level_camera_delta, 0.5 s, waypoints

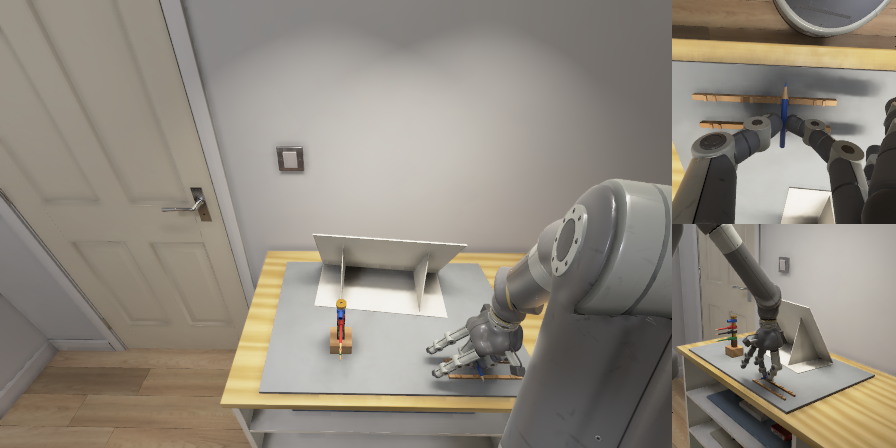R 364 713 374, 0 100 0, -100 0 2, 1, tips 0 -14 175, 30 112 167, 0 11 178, -30 112 167. Base. Camera 1574, 0 59 81, 100 0 0

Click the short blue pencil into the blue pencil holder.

R499497500500500500499t500509496i500487507m500485493r500487508 B500500500
